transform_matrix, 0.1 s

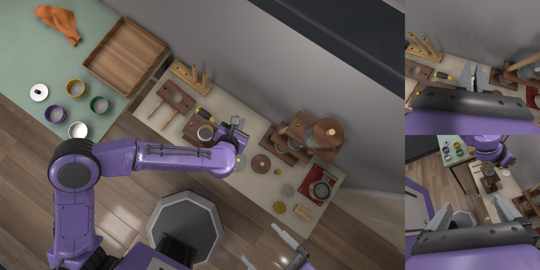R 328 -124 1214, 23 70 -67, 94 -33 -2, 94. L 619 48 1044, 75 -2 -66, -2 -100 0, 12. Base. Camera 428 89 1794, 13 6 -99, 45 -89 0
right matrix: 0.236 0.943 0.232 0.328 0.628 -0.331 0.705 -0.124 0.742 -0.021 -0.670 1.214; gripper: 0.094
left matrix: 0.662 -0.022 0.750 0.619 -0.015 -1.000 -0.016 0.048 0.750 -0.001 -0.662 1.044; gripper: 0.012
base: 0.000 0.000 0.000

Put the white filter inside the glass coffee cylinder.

right matrix: 0.236 0.943 0.233 0.328 0.628 -0.331 0.704 -0.124 0.741 -0.019 -0.671 1.214
left matrix: 0.663 -0.020 0.748 0.595 -0.015 -1.000 -0.013 0.077 0.748 -0.003 -0.663 1.089; gripper: 0.000
